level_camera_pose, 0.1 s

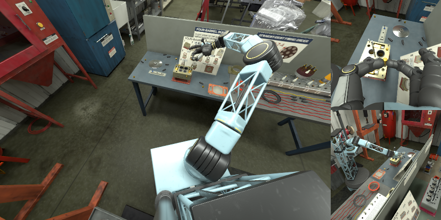R 241 583 950, -78 61 15, 15 -4 99, 4, tips 0 -16 158, 30 95 176, 0 11 160, -30 94 176. Base. Camera 1615, 0 84 54, 100 0 0
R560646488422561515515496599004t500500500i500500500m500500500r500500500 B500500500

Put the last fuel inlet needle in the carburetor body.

R561655487417550524526496596000t500506497i500499501m500492495
